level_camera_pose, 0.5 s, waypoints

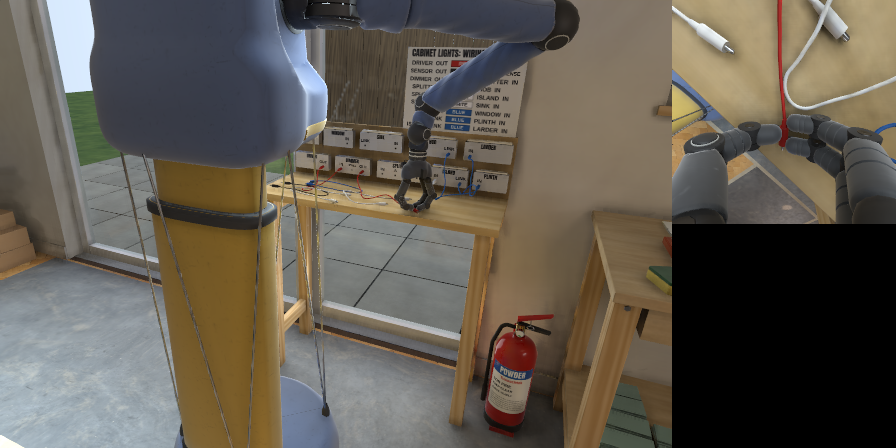R 279 520 1457, 1 100 -4, 92 1 39, 4, tips 0 -14 159, 15 12 160, -15 13 160. Camera 1377, 1 37 93, 100 -1 0
R570630614501600496592501539004t500500500i500500500m500500500

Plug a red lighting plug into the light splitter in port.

R569627616502600493592501539021t500492500i500508500m500509499
